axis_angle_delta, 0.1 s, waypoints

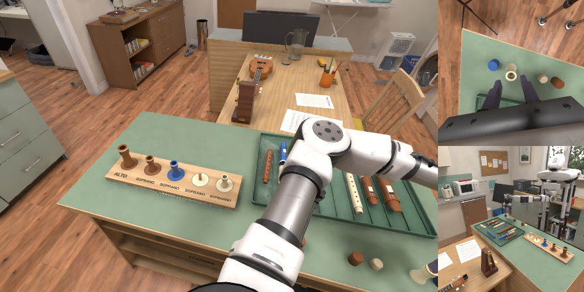R 451 -513 101, 0 0 -100, -30 95 0, 39. Base. Camera 252 4 645, 72 3 -69, 5 -100 0

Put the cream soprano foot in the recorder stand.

position: 0.0 0.0 -1.9
base: 0.0 0.0 0.0
